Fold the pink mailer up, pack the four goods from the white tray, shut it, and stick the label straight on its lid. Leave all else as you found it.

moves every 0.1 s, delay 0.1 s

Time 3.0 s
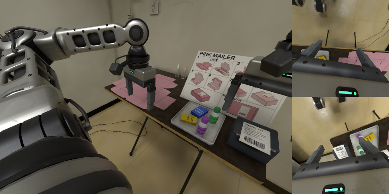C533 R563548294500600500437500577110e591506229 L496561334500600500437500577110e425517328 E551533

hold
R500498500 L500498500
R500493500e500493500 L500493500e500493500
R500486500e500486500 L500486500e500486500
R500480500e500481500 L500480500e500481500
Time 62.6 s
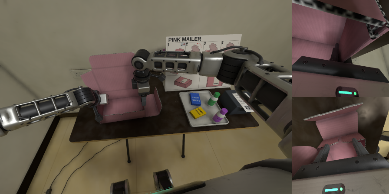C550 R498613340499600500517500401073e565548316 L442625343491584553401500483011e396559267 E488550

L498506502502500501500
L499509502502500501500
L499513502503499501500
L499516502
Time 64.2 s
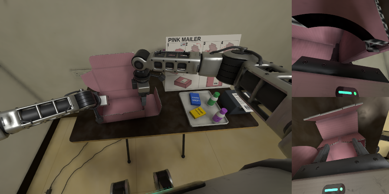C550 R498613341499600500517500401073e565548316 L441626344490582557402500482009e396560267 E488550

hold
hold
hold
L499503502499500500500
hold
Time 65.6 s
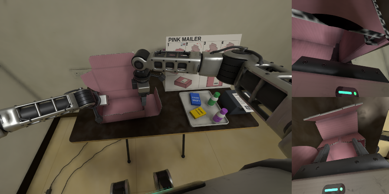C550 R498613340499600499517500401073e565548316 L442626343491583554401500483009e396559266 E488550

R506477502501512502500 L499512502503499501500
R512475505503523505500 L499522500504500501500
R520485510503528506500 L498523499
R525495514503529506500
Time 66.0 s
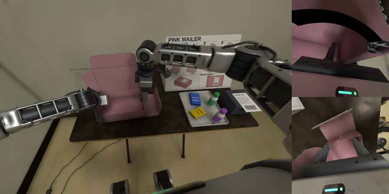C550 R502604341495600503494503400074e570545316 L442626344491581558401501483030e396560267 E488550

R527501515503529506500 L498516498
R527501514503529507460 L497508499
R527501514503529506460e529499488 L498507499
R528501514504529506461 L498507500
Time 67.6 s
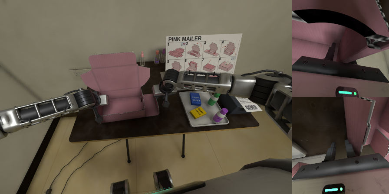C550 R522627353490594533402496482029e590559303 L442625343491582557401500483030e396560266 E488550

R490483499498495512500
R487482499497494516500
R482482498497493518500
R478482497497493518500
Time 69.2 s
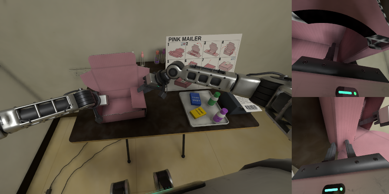C550 R496610350435574516426442466030e591560302 L442625343491582557401500483030e396560266 E488550

R499501500500500499500
R498503500502501497500
R496505500503503494500
R496506499503504492500
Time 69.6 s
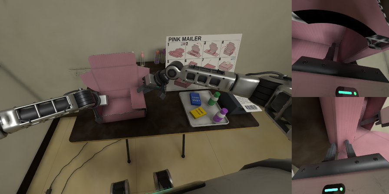C550 R495611350438576519424445466030e591560302 L442625343491582557401500483030e396560266 E488550

R496506500504504491500
R497507500504503492500
R498508501504503492500
R499508502504504492500
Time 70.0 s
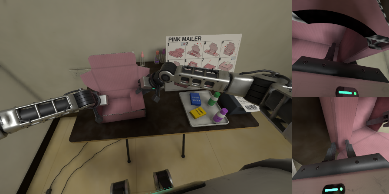C550 R494613350448581527416457467030e588560304 L442625343491582557401500483030e396560266 E488550

R499508502505504491500
R498510503506505489500
R498513503508507487503
R498515503509508486500e476504507
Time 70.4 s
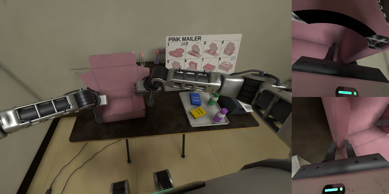C550 R493616350463585537408473471031e582561306 L442625343491582557401500483030e396560266 E488550

R497517503509508486500
R498518504508508487500
R499518503506508488500
R501512503504505493500
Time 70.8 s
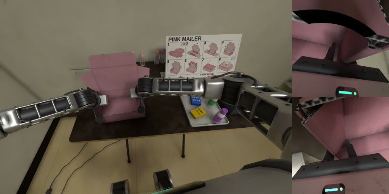C550 R493623351486585552402496480033e571564308 L442625343491582557401500483030e396560266 E488550

R504505503501502497487
R506503503
R504502502500499500490
R504501502500500500490
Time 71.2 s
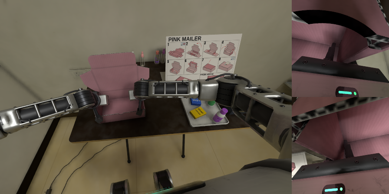C550 R494624352491584554401500484019e568565308 L442625343491582557401500483030e396560266 E488550

R503501501500500500491
R502502501501500500500
R501503501502500500500
R500506501502500500500
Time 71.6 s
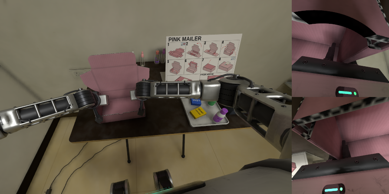C550 R495624352490583555401500483013e569565308 L442625343491582557401500483030e396560266 E488550

R500509501502500499496
R500512501502500500500
R500515501503500500500
R500518501
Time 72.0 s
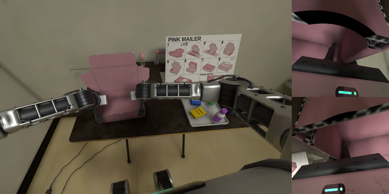C550 R495625353490582557401500483011e570566308 L442626344491582557401500483030e396560266 E488550

R500519500
R499519500
R499519500
hold
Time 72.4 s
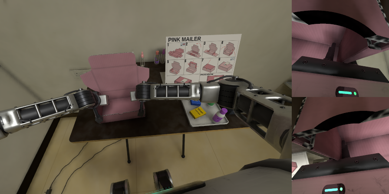C550 R495625353491581558401500484010e569566308 L441626344491582557401500483030e396560266 E488550

R499519500
hold
hold
R499520500
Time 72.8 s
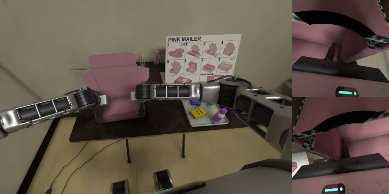C550 R495625353491581558401500484010e569566308 L441625344491582557401500483030e396560266 E488550

R499521500
R499522500
hold
hold
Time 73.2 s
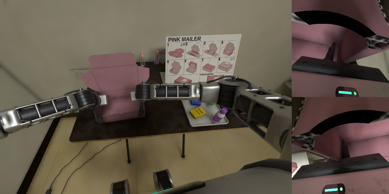C550 R495625353491582557401500484010e569566308 L441625344491582557401500483030e396560266 E488550

hold
hold
R499502502500500500500
hold
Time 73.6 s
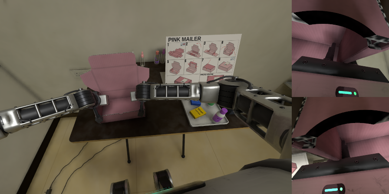C550 R495626353491582556401500484010e569566308 L442625344491582557401500483030e396560266 E488550

hold
L499508499
R500501501500500500500
hold
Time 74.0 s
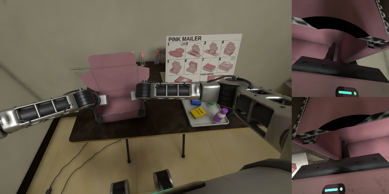C550 R495626352491583555401500483009e569566308 L442625343491582557401500483030e396560266 E488550

hold
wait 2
R500501501501500500521
hold
hold
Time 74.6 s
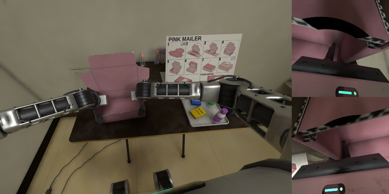C550 R496626352491584554401500483027e570566308 L442625343491582557401500483030e396560266 E488550

hold
R499507501502500500500
R499517501504500500500
R500522500503500500500 L499504499
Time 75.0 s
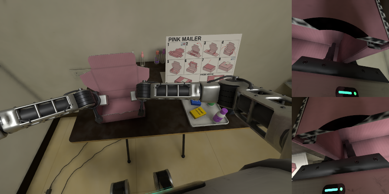C550 R495626353491582556401500483030e569566308 L442625344491582557401500483030e396560266 E488550

L498497499
R501514499 L498489498499500500500
R501498499503501499500 L499482498495500499500
R501486498501501499500 L501479496490500498500
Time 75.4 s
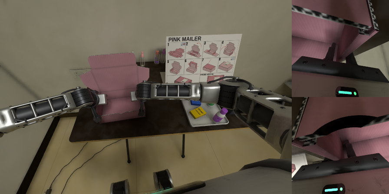C550 R495626352490583555401500483030e570567307 L441622342491583555401500483030e395559265 E488550

R500478496497500499500 L501477494489500498500
R500476494493500498500e500484508 L501477494492500499500
R501478494490500498500 L501478493496500499500
R503470492491500499500 L501478493
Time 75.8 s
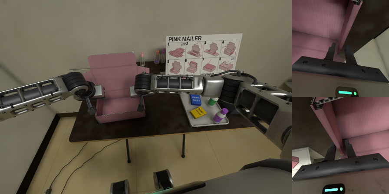C550 R496617350492587549401501483030e570563309 L442612339493590544401500483030e394552267 E488550

R508455488 L500478493
R521453484498500499500 L498479492499502501500e493487497
R539466481498500499500 L495480491499506501500e490486493
R552481480495500499512 L492481490499514501506e486486486
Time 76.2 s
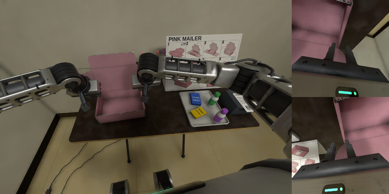C550 R502599344493590542401501483030e575555311 L441602336494590543401500486030e391548265 E488550

R558491480492500499500 L490483490499524501500
R560497481490500498500 L488484490498531501500
R561500481490500498500 L487484489498533501500
R561500481490500498500e548481465 L486485489498533501500
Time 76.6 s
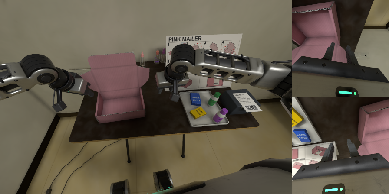C550 R527595336495595532402500483042e597550302 L436595331508591541403498523036e384542257 E488550

R561499481490501498500 L486485489498533502500
R561498481489501498500 L486485489498533502500
R561499481489500498500 L486485489498533501500
R560499481490500498500 L486485489498533501500
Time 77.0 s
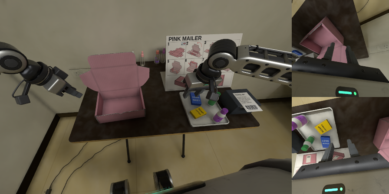C550 R554594327497598517401500483042e617541285 L430588326524592530425498566036e379538249 E488550

R560500481490500498500 L486485489498533502500
R557503482491500498500 L486485489498533502500e501492504
R551508484493500498500 L486485489498533502500e502493506
R539509487495500499500 L490489491498526501500e502494506
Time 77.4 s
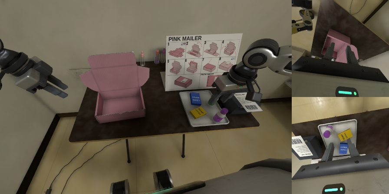C550 R579595319499600504401500483042e627532266 L424581322533594513466499594036e378535248 E488550

R525506492 L496496496499513501500e502497505
R512503496499500499500
R505501498
L499501500
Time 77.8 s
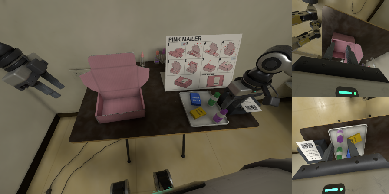C550 R588597316500600501402500483042e629528258 L422579320533594506483500599036e379534250 E488550

hold
L500500500
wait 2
R499500499 L500499499
hold
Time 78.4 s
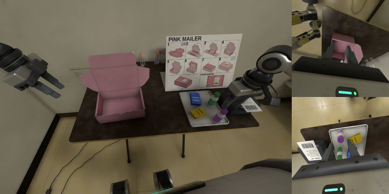C550 R589597316501600500402501483042e629528258 L422579320533594506483500599036e379534249 E488550

hold
hold
R500510500
R499521499
R498526500
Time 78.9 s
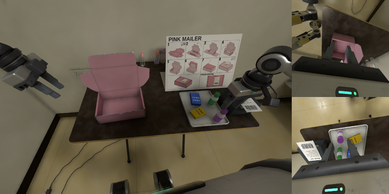C550 R588599316501600501402501483042e629528258 L422579320533594506483500598036e379534249 E488550

R499524500
R500514500
hold
R500500500
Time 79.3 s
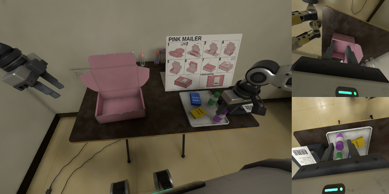C550 R588608316501600500401501483042e629530261 L422579320533594506483500598036e379534249 E488550

R500500500500500500497
hold
R500500500500500500497
hold
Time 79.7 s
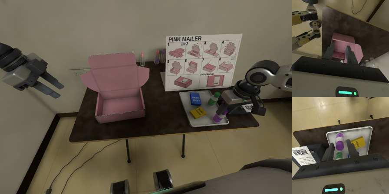C550 R588608316501600500401501483039e629530261 L422579320533594506483500598036e379534249 E488550

R500500500500500500497
hold
R500500500500500500497
hold
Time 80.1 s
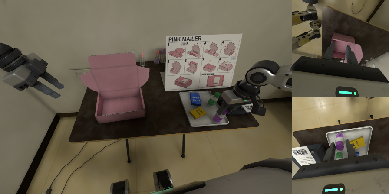C550 R588608316501600500401501483033e629530261 L422579320533594506483500598036e379534249 E488550

R500500500500500500497
hold
R500500500500500500497
hold
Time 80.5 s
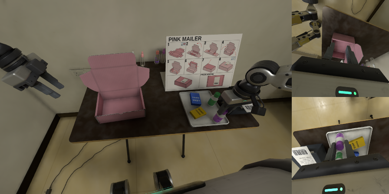C550 R588608316501600500401501483027e629530261 L422579320533594506483500598036e379534249 E488550

R500500500500500500497
hold
R500500500500500500497
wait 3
R498474500
R494450501
